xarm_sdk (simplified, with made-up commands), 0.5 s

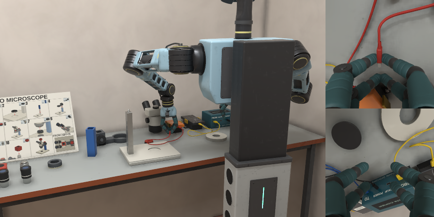R 486 -147 104, 33 0 -94, 32 94 11, 33, tips 19 -25 131, 19 25 131, -19 25 131, -19 -25 131. L 508 172 44, 5 -9 -99, 31 95 -7, 2, tips 19 8 131, 19 -10 131, -19 -3 129, -19 7 129. Base. Camera -1159 584 607, 94 -21 -25, -22 -97 -1
right.set_servo_cartesian([485.9, -147.3, 103.6, 173.6, 18.1, 159.4])
right.set_gripper_position(255)
right.move_thumb(18.7, -24.8, 131.4)
right.move_index(18.6, 24.9, 131.2)
right.move_middle(-18.6, 24.9, 130.8)
right.move_ring(-18.6, -24.8, 131.0)
left.set_servo_cartesian([508.2, 171.9, 43.8, -176.1, 4.2, 162.2])
left.set_gripper_position(14)
left.move_thumb(18.9, 8.5, 130.8)
left.move_index(18.6, -9.6, 131.4)
left.move_middle(-18.6, -3.1, 128.9)
left.move_ring(-18.6, 7.4, 129.2)
base.move(0.0, 0.0, 0.0)

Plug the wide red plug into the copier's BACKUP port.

right.set_servo_cartesian([413.7, -59.2, 129.0, 152.7, 13.7, 160.2])
right.set_gripper_position(265)
right.move_thumb(18.7, -25.2, 131.3)
right.move_index(18.6, 25.9, 131.1)
right.move_middle(-18.6, 26.0, 130.7)
right.move_ring(-18.6, -25.7, 130.9)
left.set_servo_cartesian([477.8, 106.1, 79.9, -152.6, 3.7, 169.8])
left.set_gripper_position(0)
left.move_thumb(18.9, -7.9, 122.9)
left.move_index(18.6, 15.6, 118.1)
left.move_middle(-18.6, 13.4, 119.1)
left.move_ring(-18.6, -9.9, 119.8)
